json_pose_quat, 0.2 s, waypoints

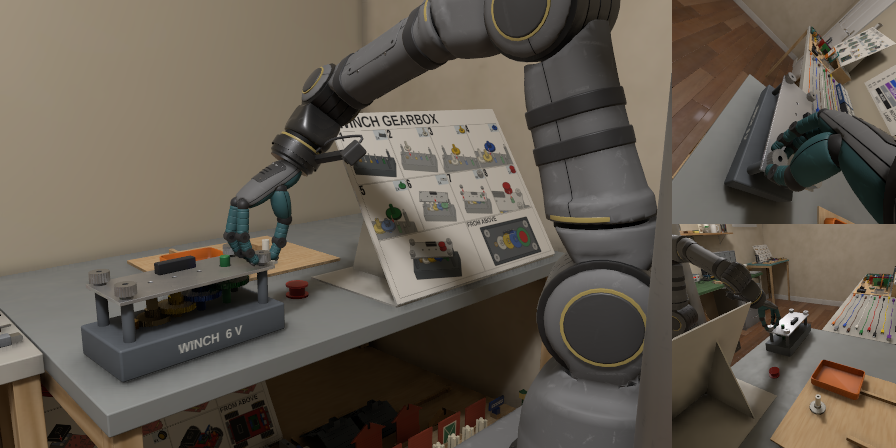R 444 92 102, 0 -1 -100, 28 96 -1, 15, tips 13 26 104, 20 53 105, 5 53 105. Base. Camera -160 508 290, 73 -65 -20, -67 -75 -1
{"arm": {"position": [0.444, 0.092, 0.102], "rotation": [0.002, 0.142, 0.990, -0.007], "gripper": 0.015, "thumb": [0.013, 0.026, 0.104], "index": [0.020, 0.053, 0.105], "middle": [0.005, 0.053, 0.105]}, "base": [0.000, 0.000, 0.000]}

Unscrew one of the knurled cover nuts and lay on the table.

{"arm": {"position": [0.444, 0.093, 0.101], "rotation": [0.001, 0.082, 0.997, -0.001], "gripper": 0.000, "thumb": [0.013, 0.031, 0.103], "index": [0.020, 0.051, 0.104], "middle": [0.005, 0.051, 0.104]}}
